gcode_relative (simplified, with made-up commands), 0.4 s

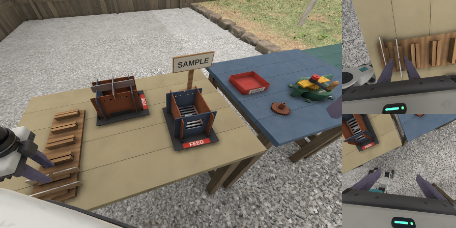R 393 -286 1170, 0 0 -100, 0 -100 0, 128. L 214 465 867, 0 1 -100, 84 54 0, 40. Head 15 48. Camera 146 20 1355, 65 17 -74, 26 -97 0

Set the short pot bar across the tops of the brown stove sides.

T2 G91 G1 X0.5 Y1.0 Z-26.1 A-0.5 B-0.1 C0.0 S39.9
